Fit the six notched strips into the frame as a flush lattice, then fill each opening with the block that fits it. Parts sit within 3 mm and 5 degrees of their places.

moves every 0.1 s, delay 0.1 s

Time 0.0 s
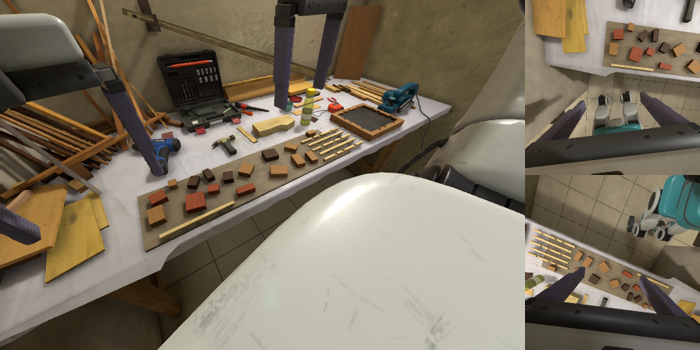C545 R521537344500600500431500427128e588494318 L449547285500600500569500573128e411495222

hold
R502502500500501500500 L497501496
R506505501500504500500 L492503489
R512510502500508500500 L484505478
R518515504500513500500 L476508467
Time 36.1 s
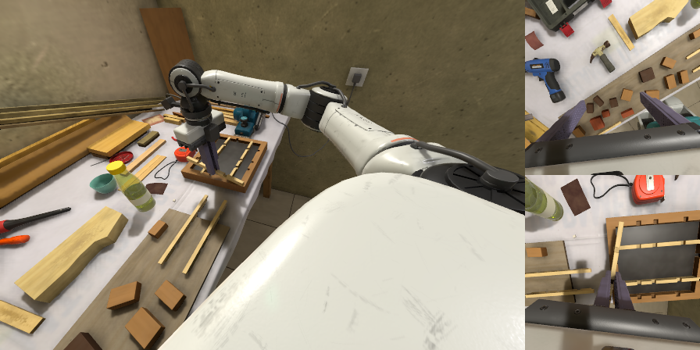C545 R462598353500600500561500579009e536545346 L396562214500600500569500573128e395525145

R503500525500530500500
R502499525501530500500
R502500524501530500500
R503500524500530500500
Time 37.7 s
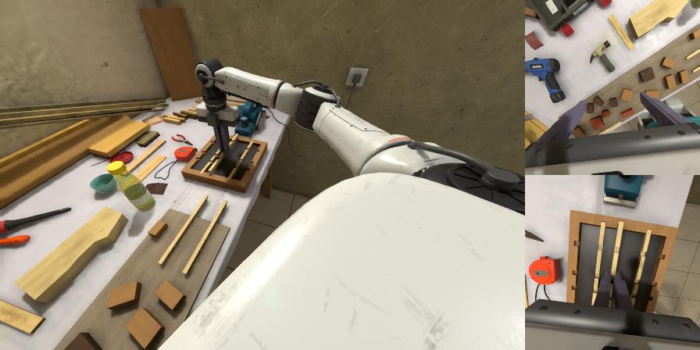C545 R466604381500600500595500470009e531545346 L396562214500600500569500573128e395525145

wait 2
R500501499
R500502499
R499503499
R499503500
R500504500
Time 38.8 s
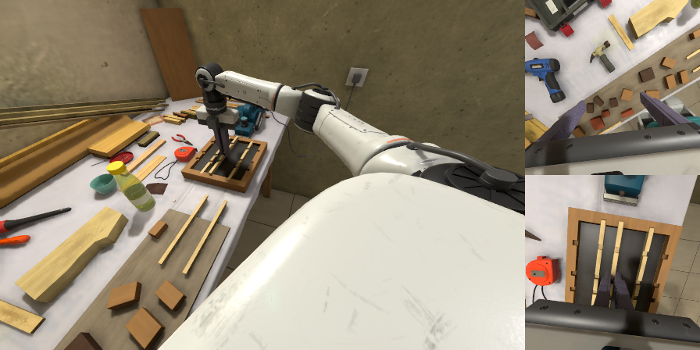C545 R466606381500600500595500470009e531547346 L396562214500600500569500573128e395525145

R501507500
R500506500
R500504500
hold
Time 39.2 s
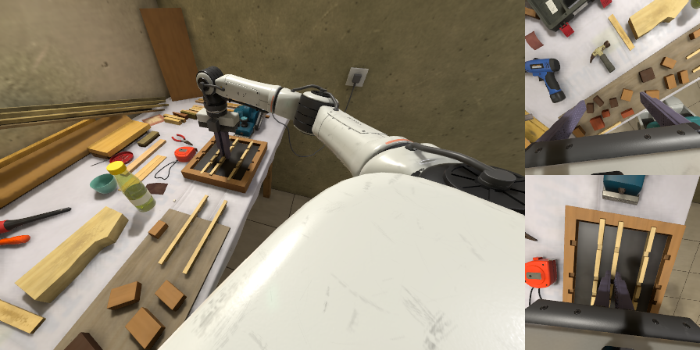C545 R466609381501600500595499469009e531548345 L396562214500600500569500573128e395525145

hold
hold
R500501500499500500510
R500501500499500500509
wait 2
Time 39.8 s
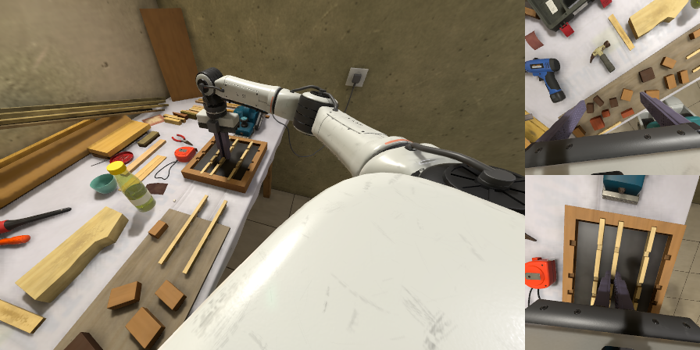C545 R466609381501600500595499469019e531548345 L396562214500600500569500573128e395525145

hold
R500499500500500501500
R500493500
R500483500
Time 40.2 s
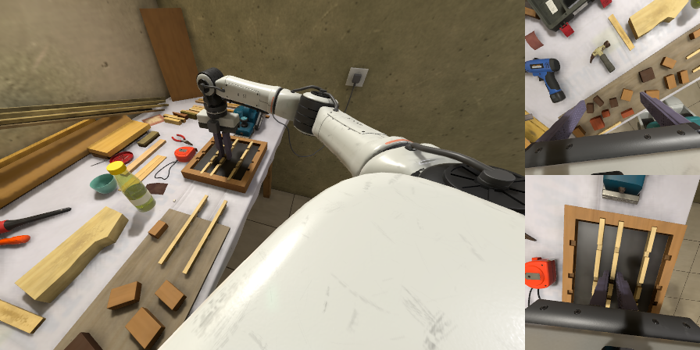C545 R466608381500600500595500469018e531547345 L396562214500600500569500573128e395525145

R500481500
R500490499
hold
hold
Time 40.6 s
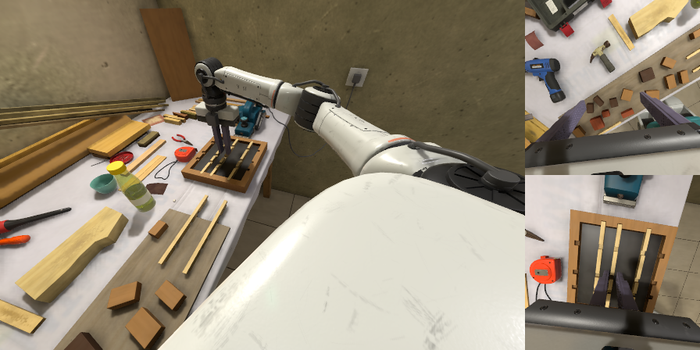C545 R466603381500600500595500469018e531545346 L396562214500600500569500573128e395525145

R500500500
R500497498
R498492493
R496489482
R492490468
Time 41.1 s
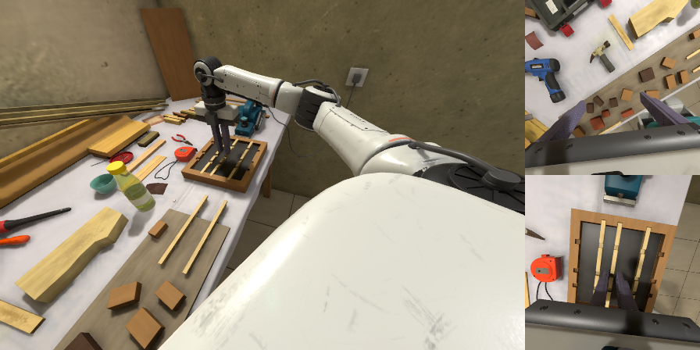C545 R465601379500600500595500469018e532545346 L396562214500600500569500573128e395525145

R490493457500500500504
R489497452
R488499451
R487500450
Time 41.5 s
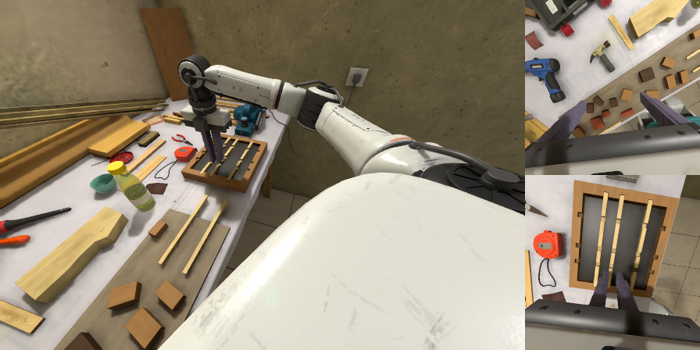C545 R461598360500600501595500469022e533546346 L396562214500600500569500573128e395525145

R488500450
R488500450e489498498
R488500451e487493498
R488500451e482496496
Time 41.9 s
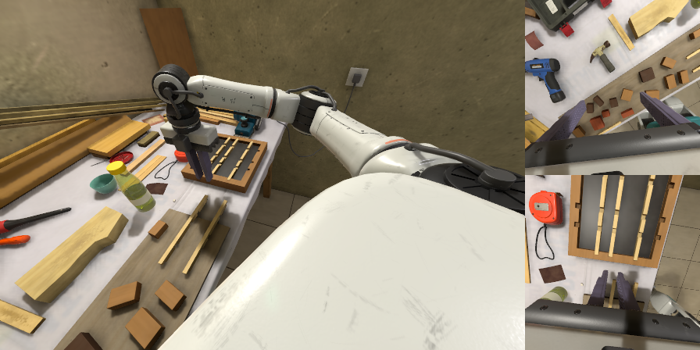C545 R455598338500600501595500469022e527545345 L396562214500600500569500573128e395525145

R488501450
R488501450
R489504454e479496493
R490509461499501500500e481495493
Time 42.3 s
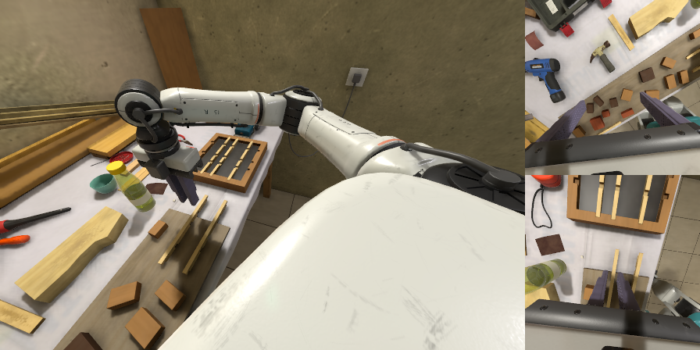C545 R450599316500600501595500469022e517545342 L396562214500600500569500573128e395525145

R493513472e488501495
R497515487
R499511497
hold
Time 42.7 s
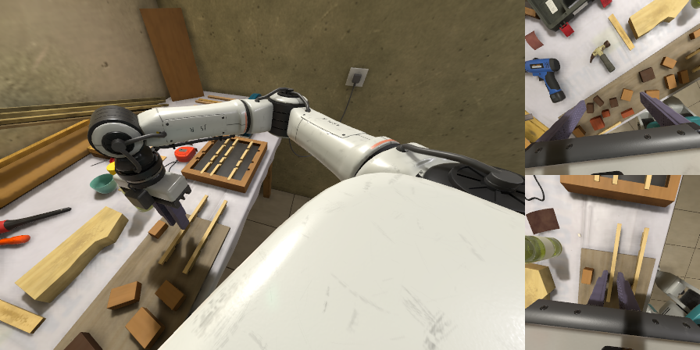C545 R447604307501600500595500468022e514546340 L396562214500600500569500573128e395525145

hold
R500500500
hold
hold
R501509502500499500500
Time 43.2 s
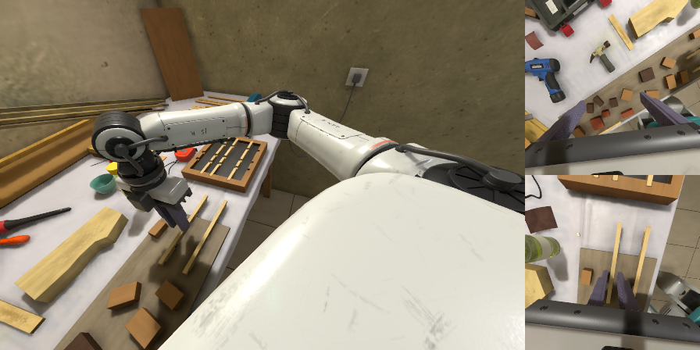C545 R447605306500600500595500469022e514547340 L396562214500600500569500573128e395525145

R502517503500498500500
R502517502
R500513501
R500507500
